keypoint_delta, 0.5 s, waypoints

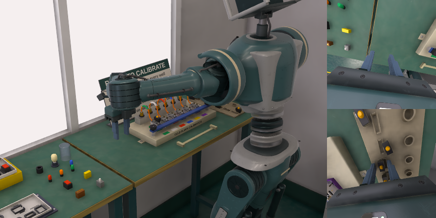R 233 830 1890, 0 100 0, 70 -1 71, 32. L -157 724 1349, 0 100 0, 69 0 73, 40. Base. Camera 849, 0 42 91, 100 0 0

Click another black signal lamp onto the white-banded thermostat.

R499500500523501522478501478 L500500500500500499500500500
